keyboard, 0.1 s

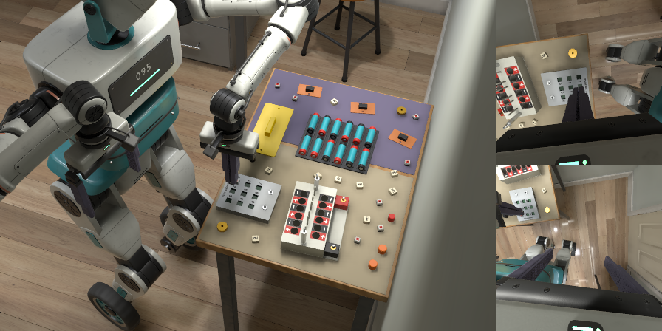R -298 1091 766, 0 100 0, -58 0 -81, 128. L -62 1295 937, 0 100 -1, -95 0 31, 3. Base. Camera 1384, -1 80 60, 100 2 0

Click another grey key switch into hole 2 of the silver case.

L> f1 w1 x3
